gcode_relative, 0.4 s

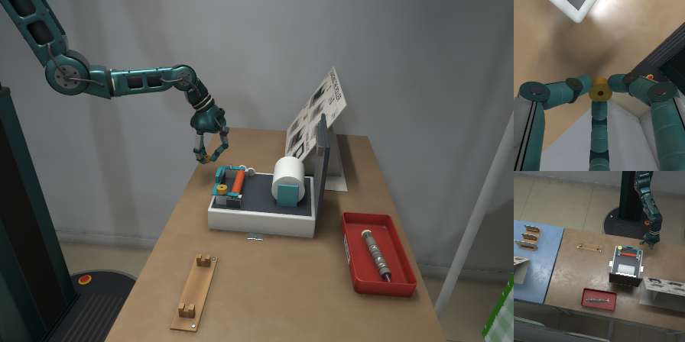R 450 183 858, -7 -1 -100, -97 -21 8, 20, tips 0 -18 152, 17 10 152, -15 9 152. Base. Camera 712 -728 1353, -11 86 -50, 99 14 2

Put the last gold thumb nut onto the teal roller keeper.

G91 G1 X42.8 Y-34.4 Z44.5 A-0.3 B0.0 C-6.1 S5.0
